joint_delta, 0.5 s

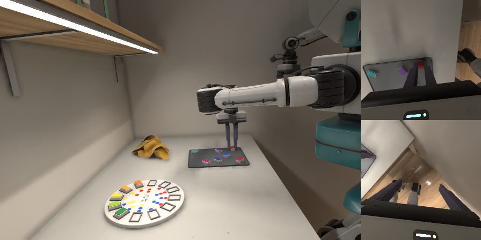R joints 152 27 -140 106 -40 71 -134, 407 -170 997, 0 0 -100, 0 -100 0, 128. L joints 84 36 -88 96 -95 89 26, 477 159 802, -1 0 -100, -56 -83 0, 19. Torso joints 270. Camera -257 863 1165, 84 -49 -21, -52 -85 -8

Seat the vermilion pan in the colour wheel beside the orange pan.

L520508513507519523499494
